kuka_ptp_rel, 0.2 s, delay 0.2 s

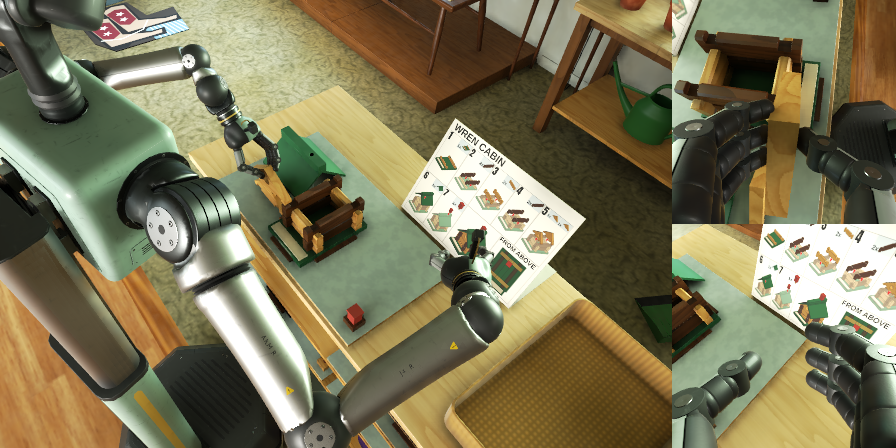R joints -28 55 46 102 -68 8 137, 479 -509 294, 69 41 -59, 51 -86 0, 36, tips 0 -28 144, 23 26 146, 0 26 147, -23 26 146. L joints 39 42 -49 111 -70 -8 128, 450 34 205, 2 -66 -75, -98 12 -13, 16, tips 0 17 144, 23 -17 146, 0 -17 146, -23 -17 146. Torso joints 891. Base. Camera -156 -684 1181, 48 38 -79, 64 -77 2

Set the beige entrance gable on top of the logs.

R: PTP_REL {A1 -0.01, A2 -0.03, A3 0.03, A4 0.12, A5 -0.01, A6 -0.06, A7 0.06}
R: GRIP(35.8)
L: PTP_REL {A1 0.37, A2 -4.21, A3 -1.89, A4 -2.66, A5 1.65, A6 -2.40, A7 -2.60}
L: GRIP(1.4)
